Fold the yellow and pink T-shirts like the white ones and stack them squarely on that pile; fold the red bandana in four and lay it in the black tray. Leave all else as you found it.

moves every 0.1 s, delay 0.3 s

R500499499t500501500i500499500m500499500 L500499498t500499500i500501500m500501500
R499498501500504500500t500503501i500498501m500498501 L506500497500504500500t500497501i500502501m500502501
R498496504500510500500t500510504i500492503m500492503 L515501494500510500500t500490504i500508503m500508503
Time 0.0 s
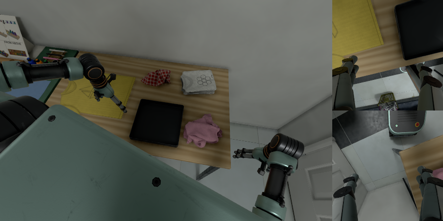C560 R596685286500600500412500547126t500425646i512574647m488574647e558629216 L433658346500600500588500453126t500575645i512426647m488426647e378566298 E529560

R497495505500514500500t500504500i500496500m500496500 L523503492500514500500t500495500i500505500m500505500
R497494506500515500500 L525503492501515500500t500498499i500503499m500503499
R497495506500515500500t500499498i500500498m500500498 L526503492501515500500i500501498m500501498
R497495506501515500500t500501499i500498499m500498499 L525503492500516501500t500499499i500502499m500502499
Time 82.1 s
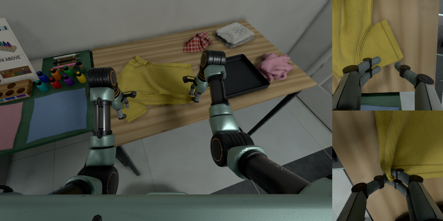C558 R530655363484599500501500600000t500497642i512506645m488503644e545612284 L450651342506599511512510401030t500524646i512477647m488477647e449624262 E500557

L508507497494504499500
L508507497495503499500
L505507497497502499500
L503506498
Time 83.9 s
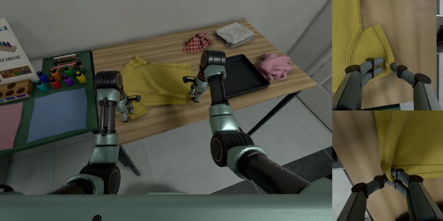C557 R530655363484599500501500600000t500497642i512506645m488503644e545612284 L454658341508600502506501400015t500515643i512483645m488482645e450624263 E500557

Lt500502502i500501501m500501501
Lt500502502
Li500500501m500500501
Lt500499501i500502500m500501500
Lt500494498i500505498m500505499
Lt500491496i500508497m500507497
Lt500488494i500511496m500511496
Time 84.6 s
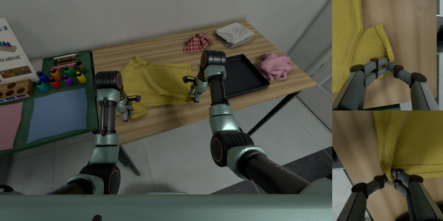C558 R530655363484599500501500600000t500497642i512506645m488503644e545612284 L454658341508600502506501400000t500506642i512492644m488492644e450624263 E500557

Lt500485492i500513494m500513494
Lt500483490i500515493m500514493
Lt500482490m500515493
Li500515493
hold
Li500516493
hold
Li500516492
Lt500482489m500516493
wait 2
R500496501 L500491500504500499500i500516492
R500493502500499500500 L499483503508501497500
R501492503 L499479505510501497500t500481489
R501493503500498500500 L499480506510500498500
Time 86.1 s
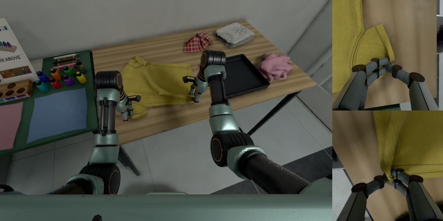C558 R530655363484599500501500600000t500497642i512506645m488503644e545612284 L454658341508600502506501400000t500505642i512494645m488494644e450624263 E500557

R501494504 L500480507508500498500
R500494504 L499481508506501499500
R500495504 L499482510505501499500m500516492
R500495504 L499482510504500499500i500517492
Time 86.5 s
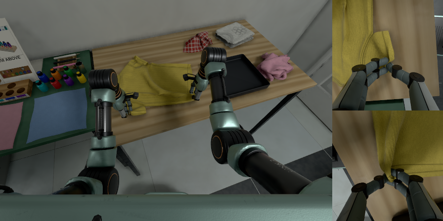C557 R530652365484599500500500600000t500497642i512506645m488503644e545610286 L454651343512598514506514401000t500505642i512494645m488494645e449625261 E500557

R501495504501500499500 L499482511504500500500
R500495503 L500482513503500500500
R500495503502500499500 L500483514503500500500
R500495504502500498500 L499484515503500500500
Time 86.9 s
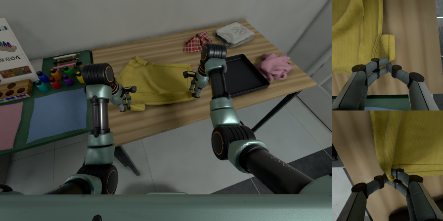C558 R530650366484599500499500600000t500497642i512506645m488503644e545608288 L453645347513597521505520402000t500504642i512494645m488494645e448624264 E500557

R500496504 L499486515
R499497504501500499500 L500488516502500500500
R500497505501501499500 L500490517502500500500
R500497505501501499500 L500493516502500501500
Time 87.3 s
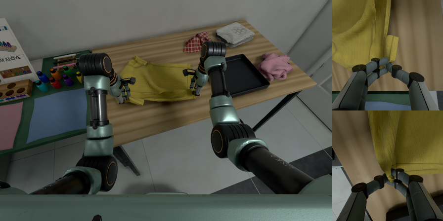C558 R530649369486599502499498600000t500497642i512506645m488503644e545607289 L453637354513596526505525403000t500504642i512494645m488494645e447621270 E500557

R500497505502500499500 L500494517502500501500
R499497505 L500495518502500501500
R500497505501500499500 L500495519502500501500
R500497506501500498500 L500496520
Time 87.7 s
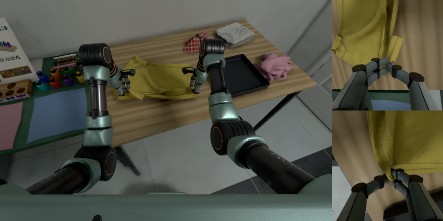C558 R530648371488599503500497600000t500497642i512506645m488503644e544605291 L453633361513595528505527404000t500504642i512494645m488494645e447618276 E500557

R500498506 L500496521501500501500
R500498506502500499500 L500497520501500502500
R501498506 L500497519
R500499505502500499500 L501498519502500501500
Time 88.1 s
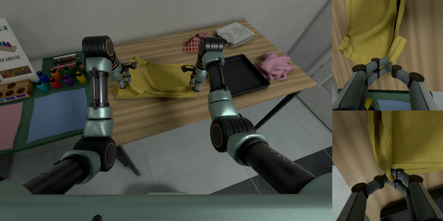C558 R530647374490599505500495600000t500497642i512506645m488503644e544604293 L453632369512595530505529404000t500504642i512494645m488494645e446614282 E500557

R500499505 L500500519
R500500505502500499500 L500503518501500501500
R500501506502500498500 L500506517501499501500
R500502506502500498500 L501509517501500502500
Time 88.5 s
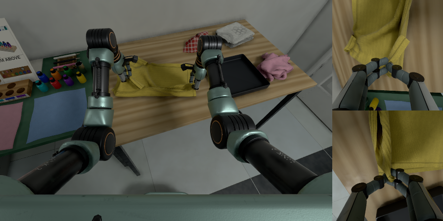C558 R530647376491599507500493600000t500497642i512506645m488503644e544602294 L453631377510595530504530405000t500504642i512494645m488495645e446609287 E500557

R500502505502500499500 L501511517
R500503505502501499500 L500511516501500501500
R500503505502501499500 L499512515502499501500
R500502505502500499500 L500512514
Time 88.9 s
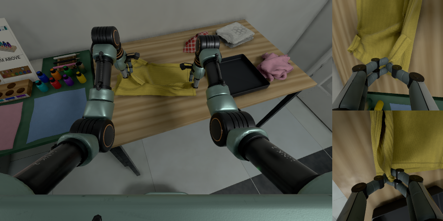C558 R530648379493599509499491600000t500497642i512506645m488503644e543600295 L453633385508595531504531405000t500504642i512494645m488495645e446604292 E500557

R500502504503500499500 L500512514502500501500
R500503504503500499500 L500512514502500502500
R500505504503500499500 L500514512503500502500
R500504505503500499500 L501515512503500501500
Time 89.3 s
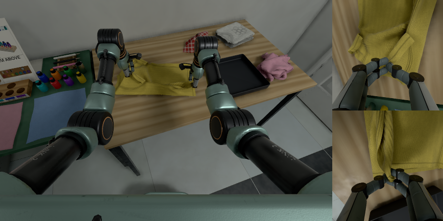C558 R530649382495599512500488599000t500497642i512506645m488503644e543599296 L453640393506594532504532405000t500504642i512494645m488495645e446600296 E500557

R500505504 L501515510503500502500
R500505504502500500500 L500515509504500502500
R501506503503500500500 L501517507504500503500
R501506503 L500517506504500504500
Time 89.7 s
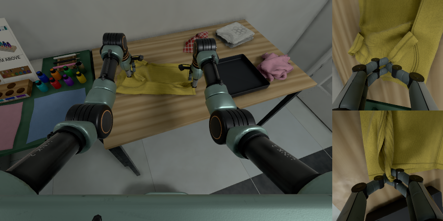C558 R530652385496599516500484599000t500497642i512506645m488503644e543599296 L453646399504593535503535406000t500504642i512494645m488495645e445596299 E500557

R500504501 L501509503
R500500500501500500500 L500502500
L499498499501500500500
hold
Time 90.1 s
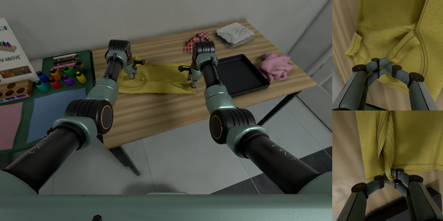C558 R530654386496598518500482598000t500497642i512506645m488503644e543599296 L453652403501592539502539408000t500504642i512494645m488495645e446593300 E500557

hold
L500499498
hold
hold
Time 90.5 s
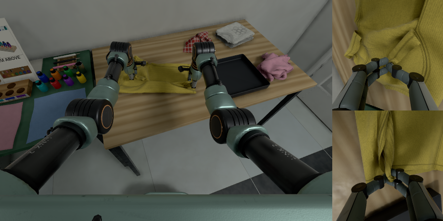C558 R530655387496598519500481598000t500497642i512506645m488503644e543599296 L453654404500591541501541409000t500504642i512494645m488495645e447593300 E500557

Rt500517490 L500498498
Rt500511494i500489495m500492496 L500497498t500488494i500511495m500510495
R501498499t500498500i500500499m500503500 Lt500501500i500500499m500499499
Rt500490503i500506501m500510502 L500497498t500510503i500493502m500492502
R500498500t500485504i500511502m500515503 Lt500514503i500489502m500488502
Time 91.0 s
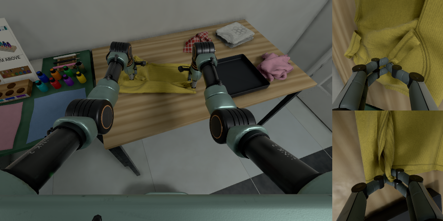C558 R530655387496598519500481598000t500497642i512506645m488503644e543599296 L452654404500591541501541409000t500504642i512494645m488495645e446593300 E500557

R500499500t500484504i500511502m500514503 Lt500514503i500489502m500489502
Rt500492502i500506501m500507501 L500498498t500507502i500494501m500494501
Rt500498500m500501500 Lt500502500i500498500m500499500
Ri500499500 Lt500499500
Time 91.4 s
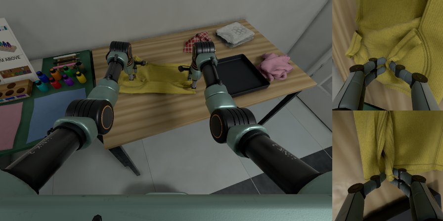C558 R530655387496598519500481598006t500489644i512512646m488511646e543598297 L452654404500591541501541409007t500512644i512489646m488488646e447594300 E500557

Rt500499500i500502500m500501500 Lt500501500i500498500m500498500
Rt500499500 Lm500498500
R500499500t500497500i500504500m500504500 L500498499t500503500i500497500m500496500
R500499501 L500497500t500503500
R500498503t500497500i500503500m500503500 L500497501501500500500t500503500i500497500m500497500
R500498506t500497500m500503500 L500497503502500500500
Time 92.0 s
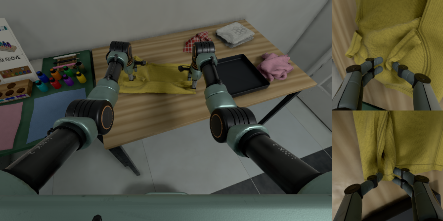C558 R530655388496598519500481598021t500480646i512518647m488518647e543598297 L452654404500591541501541409021t500519646i512482647m488482647e447594300 E500557

R500498508t500497500i500503500m500503500 L500497505503500500500
R500498509502500500500 L500496508505500500500
R500496509504500500500 L500495508505500500500
R500494507504500500500 L500492507504500500500
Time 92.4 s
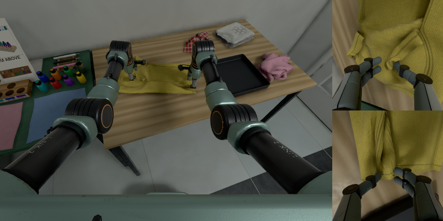C558 R530655389496598519500481598028t500477646i512522647m488522647e543595299 L453653405500591542501542409027t500523646i512479647m488478647e447593301 E500557

R501491505503500500500 L499489506503500500500
R501484504 L500484504
R500475503500500500500 L500478502500500500500t500501500i500499500m500499500
R499467501498500500500 L501470501498500500500
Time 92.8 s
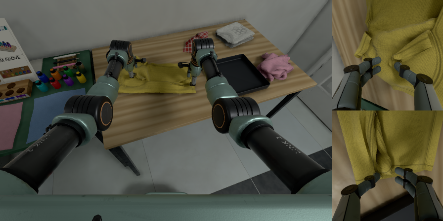C558 R530654394496597523500477597032t500475646i512524647m488524647e544592301 L453651409500588547501547412028t500523646i512478647m488478647e446591302 E500557

R500465500497500500500 L500468500497500500500
R500475500 L500476499
R501490498499500500500
L500499498499500500500
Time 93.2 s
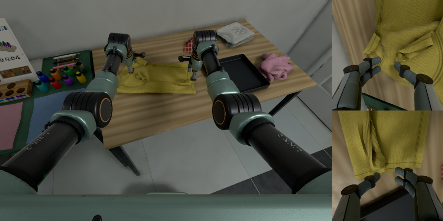C558 R530645396497597523500477597032t500475646i512524647m488524647e543589303 L452643411499588547501547412029t500524646i512477647m488477647e446588303 E500557

hold
hold
R500499498
hold
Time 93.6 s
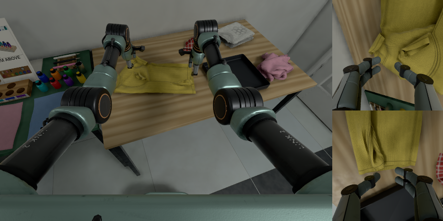C558 R530639396497598521500479598032t500475646i512524647m488524647e544586304 L453638411500589545501545411030t500524646i512477647m488477647e446586304 E500557

L500498497
R500499497
hold
hold
hold
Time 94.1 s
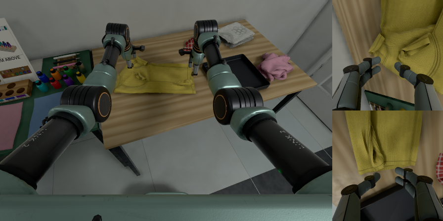C558 R530639396497598521500479598032t500475646i512524647m488524647e544586304 L452638411500589545501545411030t500524646i512477647m488477647e446585305 E500557

L497503490499500499500t500497499i500503499m500502499
L495508482497500498500t500491497i500507498m500507498
L494512478496500497500t500495500i500506500m500505500
L496511480496500497500t500497501
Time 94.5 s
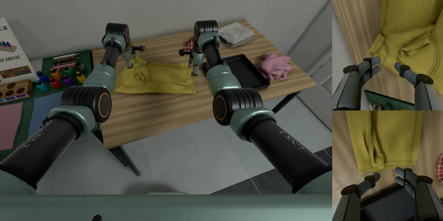C558 R530639396497598521500479598032t500475646i512524647m488524647e543587304 L452638411500589545501545411030t500524646i512477647m488477647e446586304 E500557

L498511482496500498500t500498502i500503501m500503501
L500510484497500499500t500496500i500504500m500504500
L502511485497500499500t500497499i500503499m500503499
L504511486497500499500t500491497i500508498m500507498
